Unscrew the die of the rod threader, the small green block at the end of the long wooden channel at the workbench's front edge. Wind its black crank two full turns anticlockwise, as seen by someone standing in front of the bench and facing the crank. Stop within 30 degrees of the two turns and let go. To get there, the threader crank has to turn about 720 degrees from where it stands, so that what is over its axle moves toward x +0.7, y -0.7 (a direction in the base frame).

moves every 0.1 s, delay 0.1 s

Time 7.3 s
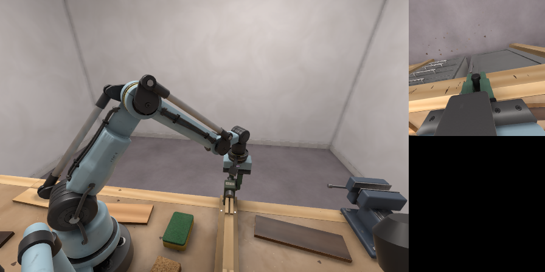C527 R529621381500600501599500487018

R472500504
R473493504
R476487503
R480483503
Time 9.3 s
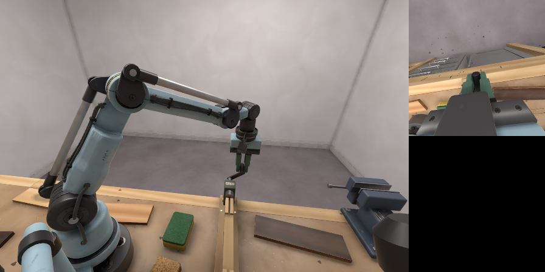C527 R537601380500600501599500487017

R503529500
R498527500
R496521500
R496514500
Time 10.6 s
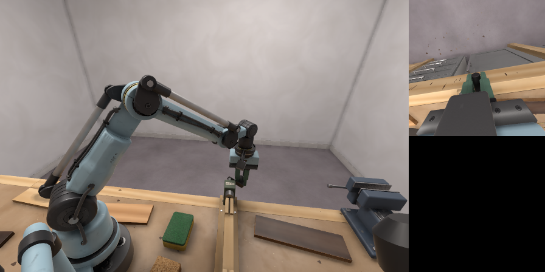C527 R536615380500600500599500487024

R500496500500500500540
R499493500500500500540
R499484500500500500537
R500474500
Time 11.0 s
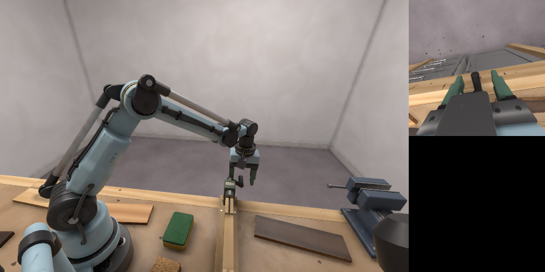C527 R536613380500600500599500487071

R500466500
R500461500
R500463500
R500468500
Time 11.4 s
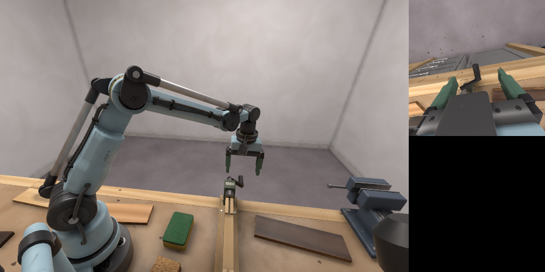C527 R536599380500600500599500487094

R500479500
R500490500
R500496500
hold
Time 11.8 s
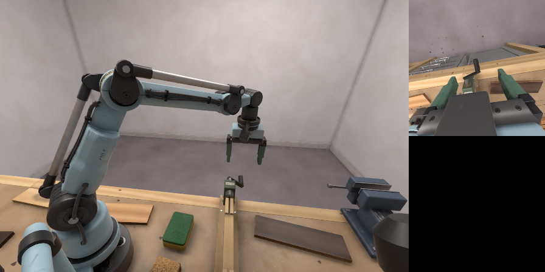C527 R536590380500600500599500487094

hold
hold
hold
hold
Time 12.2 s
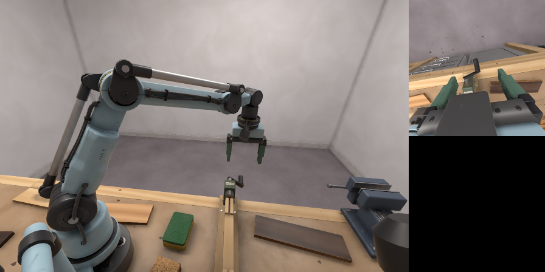C527 R536589380500600500599500487094

hold
hold
hold
hold
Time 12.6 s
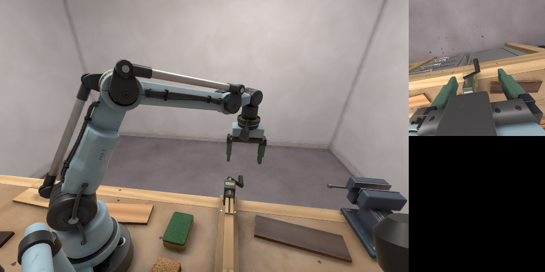C527 R536589380500600500599500487094

done
